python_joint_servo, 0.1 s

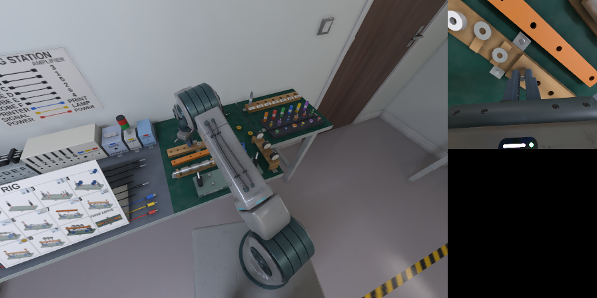R joints -26 59 -8 77 9 45 -42, 635 227 39, 0 0 -100, -85 53 0, 9. Torso joints 565. Base. Head -9 52. Camera -2 139 770, 61 -9 -78, -15 -99 0
arm.servo_j([-0.457, 1.023, -0.136, 1.336, 0.163, 0.794, -0.741])
arm.gripper.move(0.009)
torso.move(0.565)
base.move(0.000, 0.000, 0.000)
head.move(-0.149, 0.900)

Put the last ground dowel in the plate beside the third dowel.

arm.servo_j([-0.458, 1.015, -0.137, 1.338, 0.162, 0.799, -0.740])
arm.gripper.move(0.000)
head.move(-0.146, 0.900)
